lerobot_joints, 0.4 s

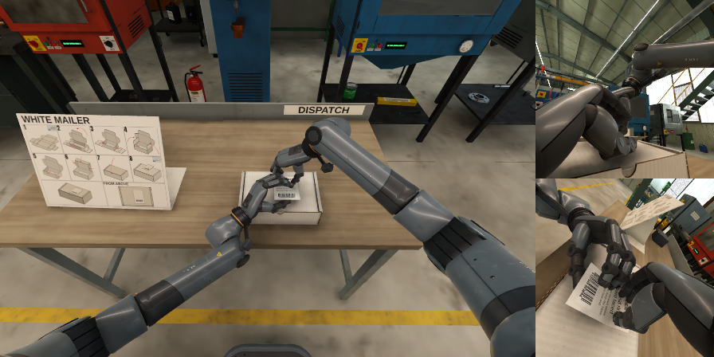R joints 41 31 -39 83 73 -68 -42, 604 -60 891, 1 0 -100, 19 98 0, 26, tips 17 25 124, 25 68 124, 6 68 124, -15 69 121. L joints 11 25 -52 87 26 30 34, 535 -56 916, 34 -90 -28, -61 1 -79, 32, tips 15 -19 122, 25 -68 125, 6 -68 125, -14 -68 121. Torso joints 714. Base. Head 0 50. Camera 126 0 1465, 64 0 -77, 0 -100 0
{"right_j1.pos": 41.0, "right_j2.pos": 30.9, "right_j3.pos": -38.9, "right_j4.pos": 83.3, "right_j5.pos": 72.9, "right_j6.pos": -68.3, "right_j7.pos": -41.9, "right_grip.pos": 27, "right_thumb_x.pos": 17.1, "right_thumb_y.pos": 25.2, "right_thumb_z.pos": 123.5, "right_index_x.pos": 25.4, "right_index_y.pos": 68.0, "right_index_z.pos": 124.4, "right_middle_x.pos": 5.6, "right_middle_y.pos": 67.7, "right_middle_z.pos": 124.4, "right_ring_x.pos": -14.5, "right_ring_y.pos": 68.5, "right_ring_z.pos": 121.2, "left_j1.pos": 11.4, "left_j2.pos": 24.6, "left_j3.pos": -51.7, "left_j4.pos": 86.8, "left_j5.pos": 25.7, "left_j6.pos": 29.5, "left_j7.pos": 33.7, "left_grip.pos": 34, "left_thumb_x.pos": 15.3, "left_thumb_y.pos": -18.9, "left_thumb_z.pos": 122.4, "left_index_x.pos": 25.4, "left_index_y.pos": -68.0, "left_index_z.pos": 125.0, "left_middle_x.pos": 5.6, "left_middle_y.pos": -67.7, "left_middle_z.pos": 124.5, "left_ring_x.pos": -14.5, "left_ring_y.pos": -67.9, "left_ring_z.pos": 120.9, "t1.pos": 714.2, "forward.pos": 0.0, "left.pos": 0.0, "turn_left.pos": 0.0, "pan.pos": 0.1, "tilt.pos": 50.0}

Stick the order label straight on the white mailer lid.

{"right_j1.pos": 40.9, "right_j2.pos": 30.7, "right_j3.pos": -39.0, "right_j4.pos": 82.5, "right_j5.pos": 73.2, "right_j6.pos": -68.0, "right_j7.pos": -42.5, "right_grip.pos": 27, "right_thumb_x.pos": 17.0, "right_thumb_y.pos": 25.5, "right_thumb_z.pos": 123.6, "right_index_x.pos": 25.2, "right_index_y.pos": 67.6, "right_index_z.pos": 124.4, "right_middle_x.pos": 5.6, "right_middle_y.pos": 68.7, "right_middle_z.pos": 125.4, "right_ring_x.pos": -15.0, "right_ring_y.pos": 68.8, "right_ring_z.pos": 121.3, "left_j1.pos": 11.6, "left_j2.pos": 24.5, "left_j3.pos": -52.0, "left_j4.pos": 86.1, "left_j5.pos": 25.9, "left_j6.pos": 30.6, "left_j7.pos": 34.0, "left_grip.pos": 30, "left_thumb_x.pos": 19.0, "left_thumb_y.pos": -23.6, "left_thumb_z.pos": 123.5, "left_index_x.pos": 25.9, "left_index_y.pos": -67.8, "left_index_z.pos": 125.0, "left_middle_x.pos": 5.6, "left_middle_y.pos": -68.2, "left_middle_z.pos": 124.8, "left_ring_x.pos": -14.3, "left_ring_y.pos": -67.3, "left_ring_z.pos": 120.7, "t1.pos": 713.8, "forward.pos": 0.0, "left.pos": 0.0, "turn_left.pos": 0.0, "pan.pos": 0.1, "tilt.pos": 50.0}
